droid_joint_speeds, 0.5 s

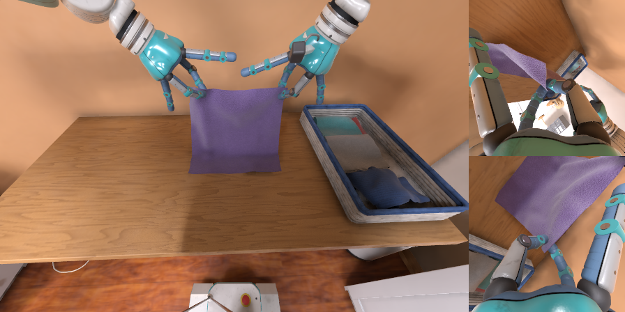R joints 64 43 -70 92 76 -58 57, 513 -106 168, 19 38 -91, 98 1 21, 0, tips 0 -6 122, 98 0 106, 0 7 121, -98 0 106. L joints 70 45 -84 88 -78 34 42, 513 72 173, 16 -63 -76, 98 1 20, 0, tips 0 6 122, 98 0 107, 0 -7 122, -99 0 106. Torso joints 631. Base. Head 0 48. Camera 155 0 353, 67 0 -74, 0 -100 0

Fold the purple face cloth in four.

[-0.02, -0.19, -0.05, -0.46, 0.04, 0.17, -0.30, 1.00, 0.000, 0.000, 0.000, 0.000, 0.000, 0.000, 0.000, 0.000, 0.000, 0.000, 0.000, 0.000, -0.14, -0.25, 0.12, -0.51, 0.14, 0.03, -0.46, 1.00, 0.000, 0.000, 0.000, 0.000, 0.000, 0.000, 0.000, 0.000, 0.000, 0.000, 0.000, 0.000, 0.001, 0.000, 0.000, 0.000, 0.00, 0.00]
